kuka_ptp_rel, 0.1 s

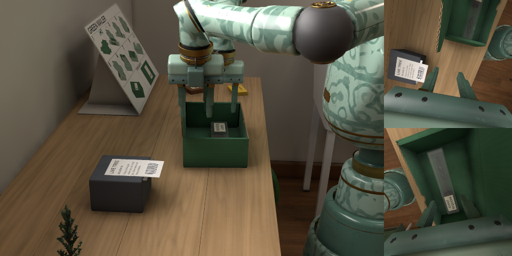R joints 87 17 -100 100 106 -95 26, 419 -24 905, 1 1 -100, 100 -5 1, 58. L joints 91 49 -89 102 121 -97 -9, 482 219 986, -1 -15 -99, -100 0 1, 45. Torso joints 348. Base. Camera 483 1293 1391, 1 -92 -38, -100 -1 0

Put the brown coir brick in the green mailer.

R: PTP_REL {A1 1.00, A2 2.97, A3 -0.75, A4 2.51, A5 -0.93, A6 0.72, A7 5.87}
R: GRIP(62.3)
